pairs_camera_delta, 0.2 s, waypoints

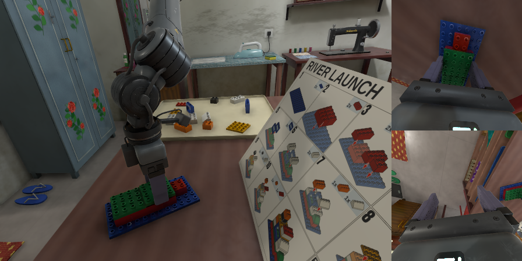R -469 -11 424, 9 89 45, 93 -23 28, 94. L -86 122 466, 9 89 45, 43 38 -82, 63. Base. Camera 351, -9 -89 -45

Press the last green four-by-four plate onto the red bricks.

R: position x=-1 y=+0 z=+0 | L: position x=-1 y=+11 z=+12 rotation rx=-0.2 ry=+0.2 rz=+0.0 grip=-11 | base forward=+0 left=+0 turn_left=+0.0
